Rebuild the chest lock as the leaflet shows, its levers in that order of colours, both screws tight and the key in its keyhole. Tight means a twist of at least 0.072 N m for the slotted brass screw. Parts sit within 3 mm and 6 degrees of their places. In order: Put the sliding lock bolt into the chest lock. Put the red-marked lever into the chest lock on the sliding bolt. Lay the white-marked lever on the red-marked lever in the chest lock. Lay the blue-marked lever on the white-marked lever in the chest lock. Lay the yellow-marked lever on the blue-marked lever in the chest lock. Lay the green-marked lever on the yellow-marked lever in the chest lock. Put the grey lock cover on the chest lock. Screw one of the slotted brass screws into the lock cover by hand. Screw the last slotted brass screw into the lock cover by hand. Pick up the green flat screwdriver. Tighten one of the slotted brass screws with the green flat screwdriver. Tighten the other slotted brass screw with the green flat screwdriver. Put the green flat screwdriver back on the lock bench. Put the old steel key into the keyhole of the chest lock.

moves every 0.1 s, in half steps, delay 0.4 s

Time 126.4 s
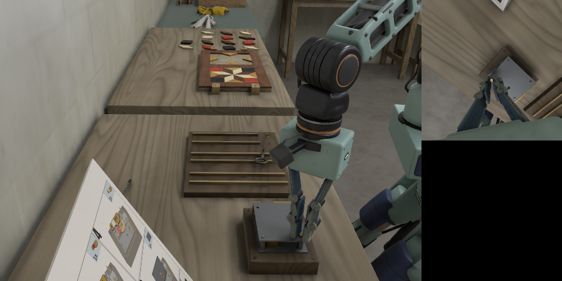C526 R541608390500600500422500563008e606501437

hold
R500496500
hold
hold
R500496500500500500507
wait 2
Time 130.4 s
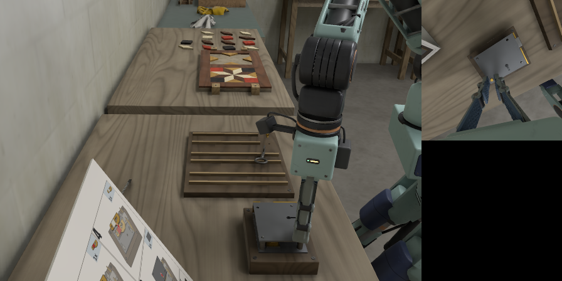C526 R541607390500600500517500599015e578506464

R500500500
hold
hold
R500500500500500500492
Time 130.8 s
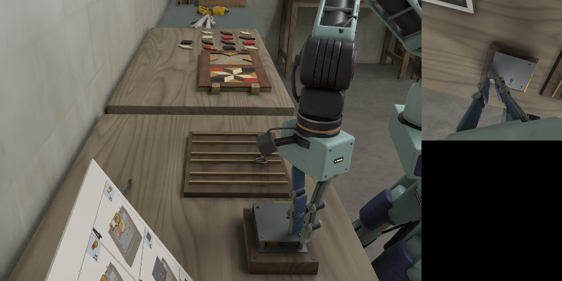C526 R541607390500600500441500581015e573510467

hold
hold
hold
R500500502500512500500
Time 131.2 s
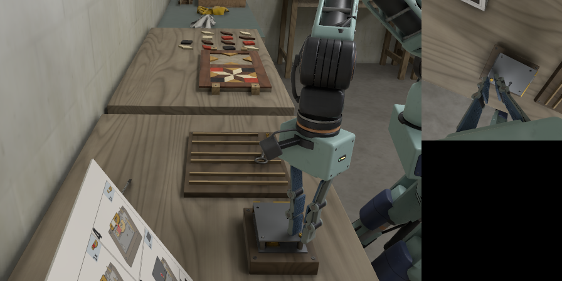C526 R541607390500600500434500575015e572510468

R500500502500552500497
R500500502500590500500
R500500502500606500500
R500500500500610500500
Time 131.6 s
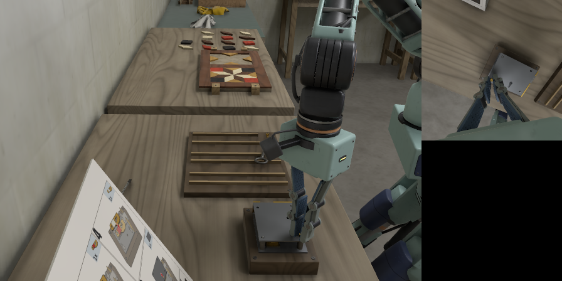C526 R542607390500600500435500576008e572510467

R500500500500610500500
R500500500500610500500
R500500500500610500500
R500500500500610500500
